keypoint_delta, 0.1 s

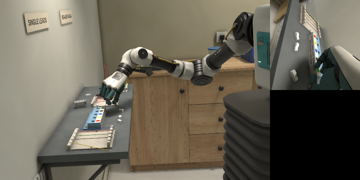R -126 386 1138, -36 93 -3, -40 -18 -90, 6, tips 18 31 106, 18 62 108, 7 43 74, -10 40 66, -22 40 59. Base. Camera 1267, -2 28 96, 100 7 0

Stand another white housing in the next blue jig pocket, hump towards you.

R489499519579513479567516486t500500500i500500501m500500500r500500500l501500500 B500500500
